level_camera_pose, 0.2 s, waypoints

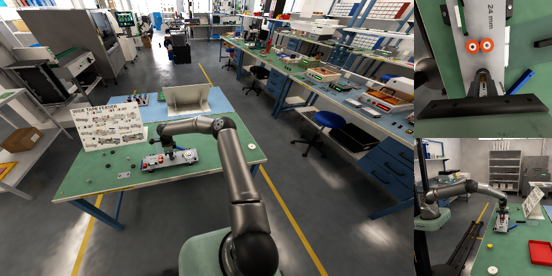R -234 713 569, 0 100 0, -22 0 98, 14. Base. Camera 1566, 0 70 72, 100 0 0
R441678392500600500478500598014 B500500500

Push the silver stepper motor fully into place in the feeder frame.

R442679392500600500478500598000
